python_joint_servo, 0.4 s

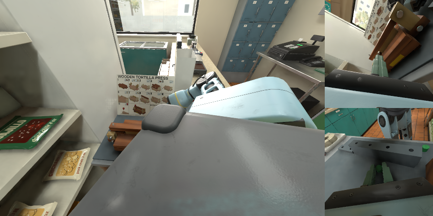R joints 67 78 -99 88 -55 91 -146, 176 -435 844, -69 52 -50, 60 80 1, 20. L joints 55 7 -100 101 -55 -48 -161, 336 -204 934, 61 -79 0, -20 -16 -97, 0. Torso joints 490. Base. Head -62 41. Camera 90 -74 1421, 35 -66 -66, -88 -47 0
right.servo_j([1.178, 1.355, -1.729, 1.541, -0.968, 1.593, -2.556])
right.gripper.move(0.020)
left.servo_j([0.953, 0.127, -1.737, 1.760, -0.952, -0.829, -2.807])
left.gripper.move(0.000)
torso.move(0.490)
base.move(0.000, 0.000, 0.000)
head.move(-1.081, 0.722)

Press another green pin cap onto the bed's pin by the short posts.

right.servo_j([1.183, 1.364, -1.725, 1.553, -0.968, 1.599, -2.548])
right.gripper.move(0.000)
left.servo_j([0.965, 0.128, -1.719, 1.753, -0.915, -0.809, -2.790])
